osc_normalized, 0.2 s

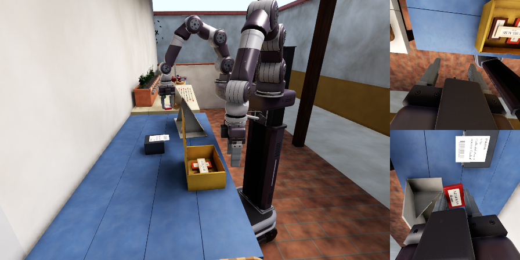R 430 -247 1018, 1 0 -100, 99 -11 1, 41. L 414 399 998, 0 0 -100, -45 -89 0, 69. Base. Camera 782 865 1344, -40 -83 -39, -90 44 -1

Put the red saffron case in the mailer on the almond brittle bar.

[0.000, 0.000, 0.000, 0.000, 0.000, 0.000, 0.22, 0.000, 0.000, 0.000, 0.000, 0.000, 0.000, -0.47, -0.119, 0.339, -0.094]
